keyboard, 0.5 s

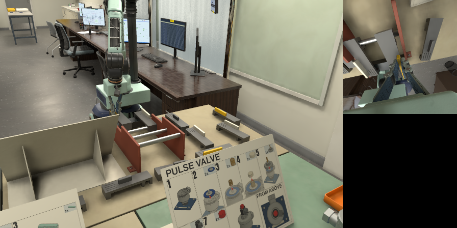R -264 565 1230, -10 97 22, -86 3 -50, 10. Base. Camera 1557, 1 42 91, 100 -2 0

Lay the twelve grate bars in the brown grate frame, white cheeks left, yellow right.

> a3 f5 s2 e1 x10
